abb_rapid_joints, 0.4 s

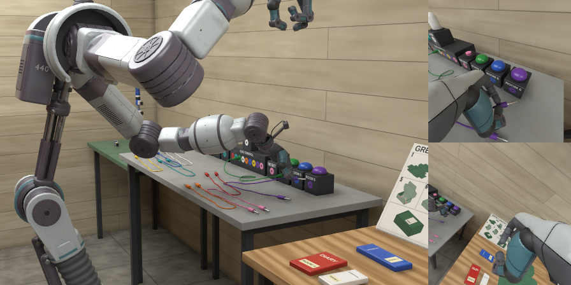R joints 7 82 50 120 88 -99 24, 453 -525 591, 0 0 -100, 100 0 0, 10, tips 24 37 133, 26 80 135, 9 54 93. L joints 53 10 -51 84 6 -84 108, 790 -70 65, 23 -42 -88, -65 -74 18, 0, tips 25 -44 133, 27 -72 135, 9 -56 78. Torso joints 541. Base. Camera -356 -1677 553, 45 88 -17, 89 -46 -1
T_ROB_R: MoveAbsJ [7.4,81.8,49.7,119.7,88.1,-98.8,23.7], vmax, fine, tool0;
T_ROB_R: g_MoveTo 9.8;
T_ROB_R: Set_thumb [24.2,36.8,133.0];
T_ROB_R: Set_index [26.3,79.6,135.3];
T_ROB_R: Set_middle [8.8,54.4,93.1];
T_ROB_L: MoveAbsJ [53.1,10.5,-51.4,84.3,6.2,-83.5,108.0], vmax, fine, tool0;
T_ROB_L: g_MoveTo 0.0;
T_ROB_L: Set_thumb [24.6,-44.4,133.0];
T_ROB_L: Set_index [26.9,-72.1,135.1];
T_ROB_L: Set_middle [8.7,-55.8,78.4];
Set_torso [541.1];
Set_base [0.0,0.0,0.0];

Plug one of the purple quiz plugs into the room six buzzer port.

T_ROB_R: MoveAbsJ [7.5,81.8,49.8,119.7,88.2,-98.8,23.7], vmax, fine, tool0;
T_ROB_R: g_MoveTo 9.6;
T_ROB_R: Set_thumb [24.3,36.6,133.1];
T_ROB_R: Set_index [26.4,79.5,135.1];
T_ROB_R: Set_middle [8.6,54.0,92.9];
T_ROB_L: MoveAbsJ [52.5,4.8,-47.6,78.6,2.8,-90.3,120.4], vmax, fine, tool0;
T_ROB_L: Set_thumb [25.6,-52.4,129.9];
T_ROB_L: Set_index [28.9,-63.3,130.9];
T_ROB_L: Set_middle [8.7,-55.3,78.7];
Set_base [0.1,0.0,0.0];
